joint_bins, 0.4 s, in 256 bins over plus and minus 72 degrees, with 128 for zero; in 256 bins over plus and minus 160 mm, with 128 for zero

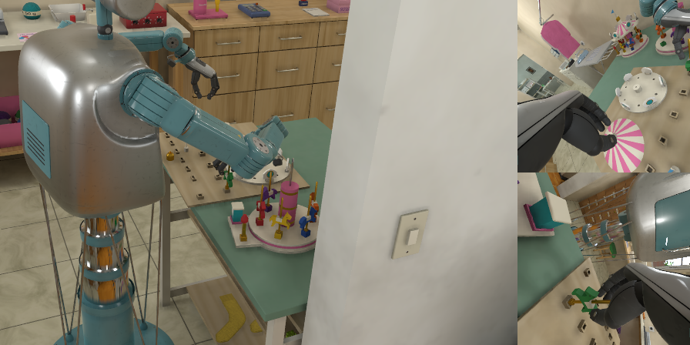R joints 55 18 -66 65 101 -84 -141, 424 -28 95, 13 53 -84, -97 25 0, 23, tips 15 28 124, 21 66 126, 3 66 126. L joints 54 56 -51 99 70 -58 -1, 527 271 219, 4 0 -100, -81 58 -3, 18, tips 15 -30 124, 21 -63 125, 4 -63 125. Torso joints 392. Base. Camera -609 -1416 1084, 56 67 -50, 79 -61 7

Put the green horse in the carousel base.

126 125 128 120 126 129 122 63 128 128 128 128 128 128 128 128 128 128 128 128 128 128 128 128 49 128 128 128 128 128 128 128 128 128 128 128 128 128
